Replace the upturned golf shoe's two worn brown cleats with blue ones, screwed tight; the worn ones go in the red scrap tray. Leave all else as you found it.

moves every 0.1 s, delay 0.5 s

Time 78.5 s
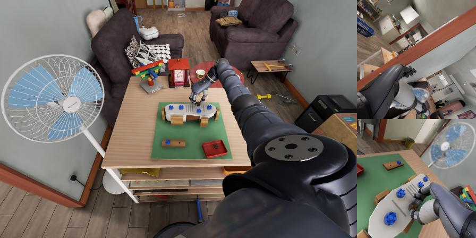C549 R527643407500600500404500471020t515528625i524563626m506562625r490542556l478542551e556590341 L353544249536487592593497464096t515512623i521394624m504394625r487393622l472396602e402619195 E463549

R500496500500511500500m500502500r500498506l501498505
R501496500500522500500r500499505l501497505
R501498499500535500500r500500503l501498505
R501499499500545500500r500500502l500500503
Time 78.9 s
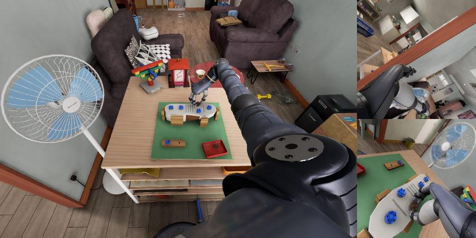C549 R527644407500600500404500471026t515525624i524567626m506566625r490542556l478542551e555590341 L353544249536487592593497464096t515512623i521394624m504394625r487393622l472396602e402619195 E463549

R501499499500549500500r500500502l500500503e523532464
R499499500500549500500r500500502
R499500500500549500500r500500502
R499500500501549501500r500500502e496523476
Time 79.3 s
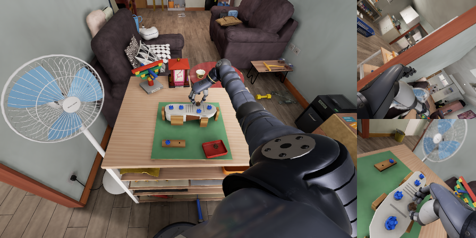C549 R527643407500600500400501503028t515526624i524569626m506568625r490540562l479539556e564598333 L353544249536487592593497463096t515512623i521394624m504394625r487393622l472396602e402619195 E463549

R499500500501549501500r500500502
R499500500500550500500
R499500500499550500500
R498500500499549500500
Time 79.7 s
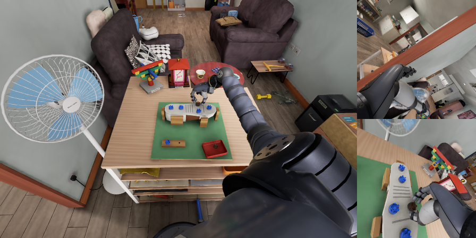C549 R527642407501600499428501569028t515526624i524569626m506568625r490540564l479539559e571610320 L353544249536487592593497463096t515512623i521394624m504394625r487393622l472396602e402619195 E463549

R498500500499549499500
R499500500499550499500
R498500500499550499500
R498500500499549499500
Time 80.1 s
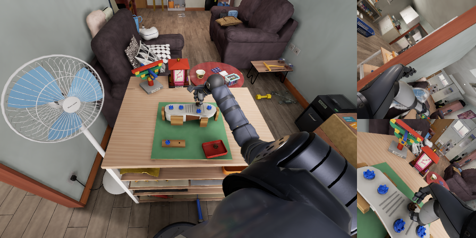C549 R527642407499600500494500600028t515526624i524569626m506568625r490540566l479539559e561619314 L353544249536487592593497464096t515512623i521394624m504394625r487393622l472396602e402619195 E463549

R498500500499549499500
R498501500499545499500
R498502499499533500500
R499503499499521500500t500505500i500493499m500496500
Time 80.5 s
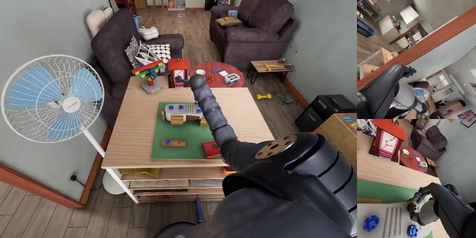C549 R527642407499600500563500577028t515526624i524569626m506568625r490540566l479539559e542620317 L353544249536487592593497464096t515512623i521394624m504394625r487393622l472396602e402619195 E463549

hold
R500501500t500505500i500494500m500496500
R500501500500500500500t500499500i500496500m500495500
R500501500i500501500
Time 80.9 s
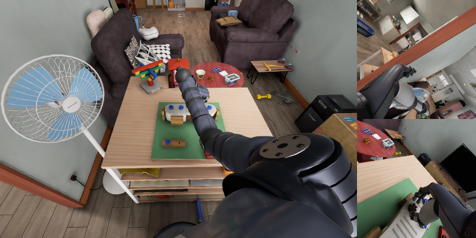C549 R527643407500600501597500525028t515526624i524569626m506568625r490540566l479539559e527612325 L353544249536487592593497464096t515512623i521394624m504394625r487393622l472396602e402619195 E463549

R500502500t500504499i500498500m501500500
R499502500500497500500t501510498i499497499m500500499r500500499
R499502500500489500500t501514496i499494498m500497498r500500497l500500497
R500502500500478500500t501513497i499494498m500495498l501500497
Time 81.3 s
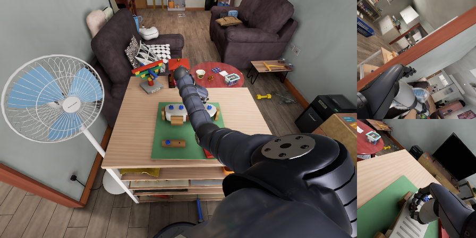C549 R527644407500600500599500517020t515528625i524562626m506563625r490540566l479539559e525610327 L353544249536487592593497464096t515512623i521394624m504394625r487393622l472396602e402619195 E463549

R501502500499463500500i499493498r500500497
R501502500499452500500r500500497l501501498e541522479
R501502500500448500500r500500497l500500498
R501502500500448500500r500500497l500500498
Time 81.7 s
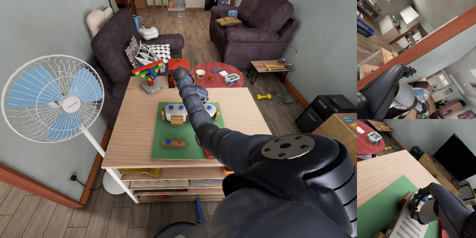C549 R527644407500600500597500524018t515530624i524562626m506563625r490540565l479539558e526611325 L353544249536487592593497463096t515512623i521394624m504394625r487393622l472396602e402619195 E463549

R500501500500448500500r500500497l500500498
R500502500500447500500
R500502500500447501500r500501498l500501498
R500502500500447501500
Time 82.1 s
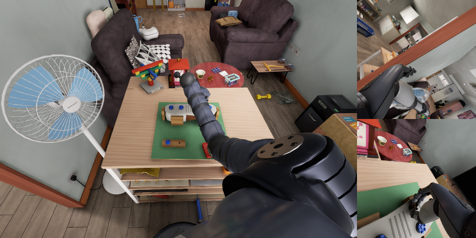C549 R527644407500600500564500577017t516529624i524562625m506562625r490540561l479540555e542620317 L353544249536487592593497463096t515512623i521394624m504394625r487393622l472396602e402619196 E463549

R501502500500447501500
R501502500500448501500t500512497r499501499l500501499
R500502500500448501500
R500501500500447500500
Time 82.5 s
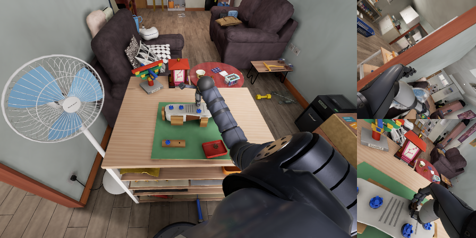C549 R527644407501600500491500600017t516530624i524562625m506562625r490540558l479540553e560619314 L353544249536487592593497463096t515512623i521394624m504394625r487393622l472396602e402619196 E463549

R500501500500447500500r500501499
R500502501500449501500
R500502501500453501500
R500501500500458500500
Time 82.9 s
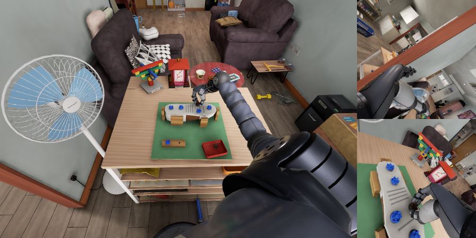C549 R527644407501600500424501565017t516530624i524562625m506562625r490541557l478542551e571609321 L353544249536487592593497463096t515512623i521394624m504394625r487393622l472396602e402619196 E463549

R500498500499472500500
R500494500
R500488500500498500500
R501482499
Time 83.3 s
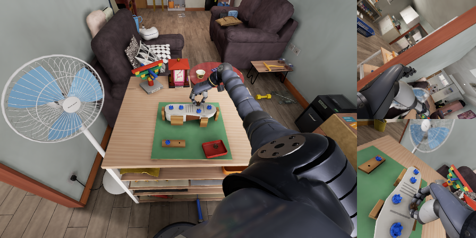C549 R527644408500600501400500496017t516530624i524562625m506562625r490542556l478542551e563596335 L353544249536487592593497464096t515512623i521394624m504394625r487393622l472396602e402619196 E463549

R501482499
R500485500
R499490501
hold
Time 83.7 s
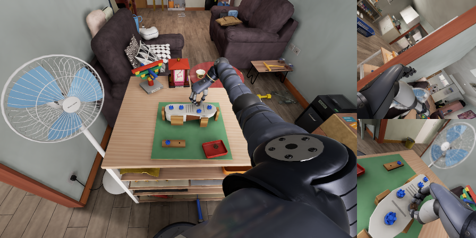C549 R527641407500600500404500471018t515530624i524562625m506563625r490542556l478542551e557589341 L353544249536487592593497464096t515512623i521394624m504394625r487393622l472396602e402619195 E463549

hold
hold
R502500492
R504500483500501500500
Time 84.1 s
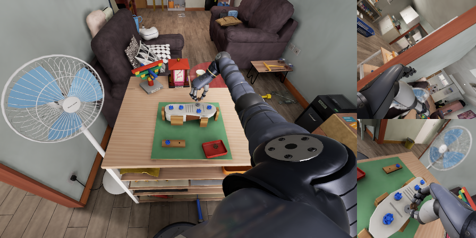C549 R527635407500600500404500471018t515530624i524562625m506563625r490542556l478542551e559588341 L353544249536487592593497464096t515512623i521394624m504394625r487393622l472396602e402619195 E463549

R508501471500503500500
R512500460500504500500
R514500452500504501500e540527460
R513501449499505501500
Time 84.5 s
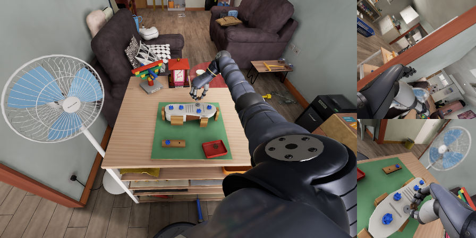C549 R527635406500600500404500471018t515530624i524562625m506563625r490542556l478542551e560590340 L353544249536487592593497464096t515512623i521394624m504394625r487393622l472396602e402619195 E463549

R513505448499505500500
R513510449499505500500
R513517451499505500500
R513522453499505500500
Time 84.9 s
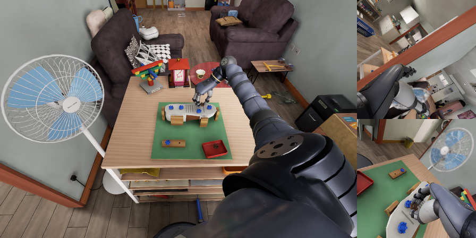C549 R531635390500600501403500476018t515530624i524562625m506563625r490542556l478542551e576601326 L353544249536487592593497463096t515512623i521394624m504394625r487393622l472396602e402619195 E463549

R512526455499504500500
R511529457500504500500
R510528461500504500500e504513452
R509524465499503500500e501509457
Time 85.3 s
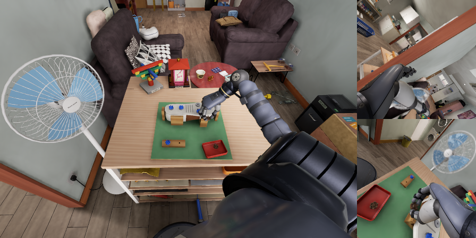C549 R537639368500600500401500484018t515530624i524562625m506563625r490542556l478542551e589609305 L353544249536487592593497463096t515512623i521394624m504394625r487393622l472396602e402619195 E463549

R507517474499502500500
R504511484500502500500
R502506493
hold
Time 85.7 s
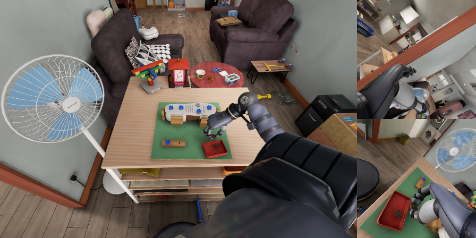C549 R542651349500600500400500491017t515530624i524562625m506563625r490542556l478542551e593615283 L353544249536487592593497463096t515512623i521394624m504394625r487393622l472396602e402619195 E463549

hold
hold
hold
hold
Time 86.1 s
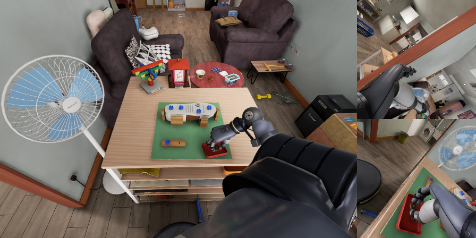C549 R544656341500600500400500494017t515530624i524562625m506563625r490542556l478542551e593616273 L353545249536487592593497463096t515512623i521394624m504394625r487393622l472396602e402619195 E463549

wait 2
R501505502
R502511504
R502514503
R501515502
R500514501
R500511500t501509498i499496499m499497499r500501500
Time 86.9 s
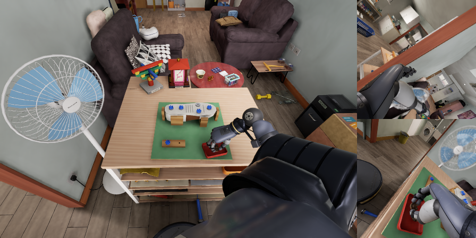C549 R544657341500600500400500494017t515530624i524562625m506563625r490542556l478542551e593616273 L353545249536487592593497463096t515512623i521394624m504394625r487393622l472396602e402619195 E463549

R501506500t500503500i500498500m500499500
R500502500t500499500i500501500m500501500r500499500
Rt500498500i500502500m501502500r500499500
Rt500497500i500503500m500503500
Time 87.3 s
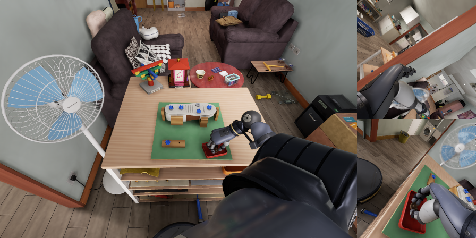C549 R544663342500600500400500494017t515530624i524562625m506563625r490542556l478542551e592617273 L353545249536487592593497464096t515512623i521394624m504394625r487393622l472396602e402619195 E463549

Ri500502500
Rt500499500
hold
hold
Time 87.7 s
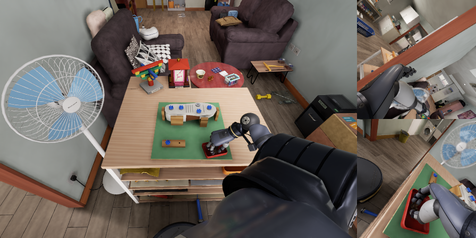C549 R545665343500600500400500494020t515528625i524563626m506564625r490542556l478542551e592617273 L353545249536487592593497464096t515512623i521394624m504394625r487393622l472396602e402619195 E463549

Ri500501500r500499502l500499502
Rt500501500r500499506l500499503
Rl501497504
Rl501499505
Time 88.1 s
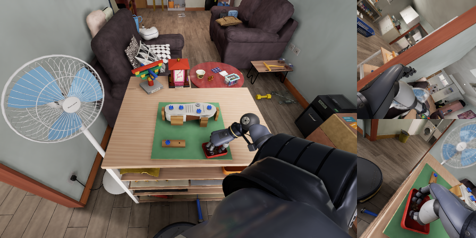C549 R545665342500600500400500494024t515526625i524565626m506566625r490542556l478542551e592618273 L353545249536487592593497463096t515512623i521394624m504394625r487393622l472396602e402619195 E463549

Rr500500502
Rr500500502l500500503
R500497500r500500502
R500490500r500500502l500500502
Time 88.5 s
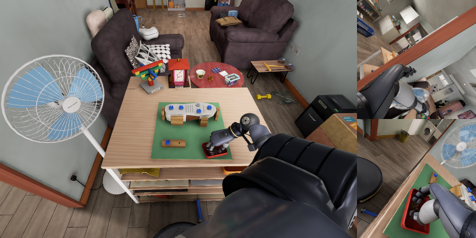C549 R545665342500600500400500494024t515527625i524566626m506566625r490541560l478541554e592618273 L353545249536487592593497464096t515512623i521394624m504394625r487393622l472396602e402619195 E463549

R498482500t500496500i499504500m500504500r500500502
R493473502
R482471504500499500500
R465482508500498500500
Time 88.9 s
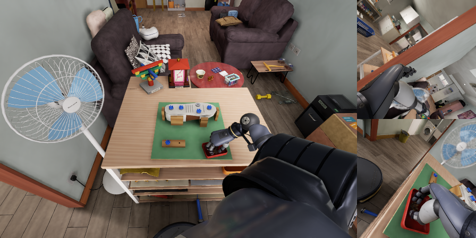C549 R545665342500600500400500494024t515527625i524566626m506566625r490541564l479539558e592617273 L353545249536487592593497463096t515512623i521394624m504394625r487393622l472396602e402619195 E463549

R453495511499497500500e481510529
R450500512499497500500e476512530
R450501512500498500500e474511529
R450500512501498500500e471509528
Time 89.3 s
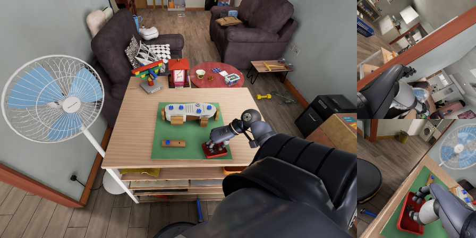C549 R542656343500600500400500493031t515524625i523570626m506570625r490540566l479539560e593616277 L353544249536487592593497464096t515512623i521394624m504394625r487393622l472396602e402619195 E463549

R449500511501498501500e468508527
R449500511500497501500e465507526
R452501511e464506524
R456501510500498500500
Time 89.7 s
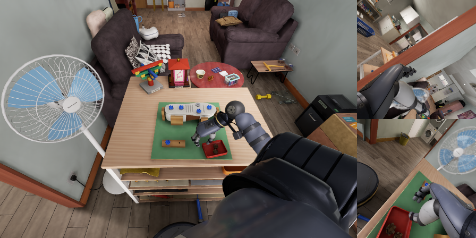C549 R523653347500600499401500489032t515523625i523570626m506570625r490541566l479539560e584620289 L353544249536487592593497464096t515512623i521394624m504394625r487393622l472396602e402619195 E463549

R463500508
R475500506501499501500
R485500503501499501500
R494500501
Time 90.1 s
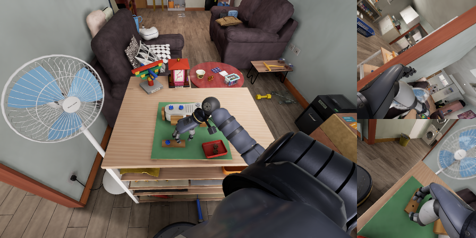C549 R500653353500600499401500485032t515523625i523570626m506570625r490541566l479539560e568623301 L353544249536487592593497464096t515512623i521394624m504394625r487393622l472396602e402619195 E463549

hold
hold
hold
hold
